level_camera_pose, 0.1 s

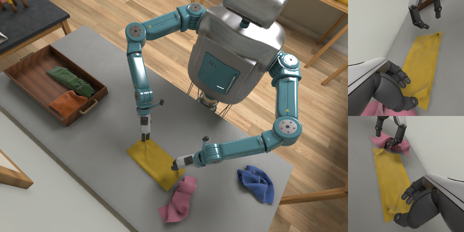R -34 915 388, 1 100 4, 0 4 -100, 34, tips 15 22 124, 21 71 125, 4 71 125. L 149 914 225, 3 100 1, 98 -4 18, 34, tips 15 -23 125, 21 -71 126, 4 -71 125. Base. Camera 1792, 10 87 48, 99 -12 0
R492729347501600504500504400034t500500500i500500500m500500500 L537729306503600501598496518034t500500500i500500500m500500500 B500500500

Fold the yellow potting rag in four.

R492729347501600504502504400035t500498500i500502500m500502500 L538727306503600501598496518034
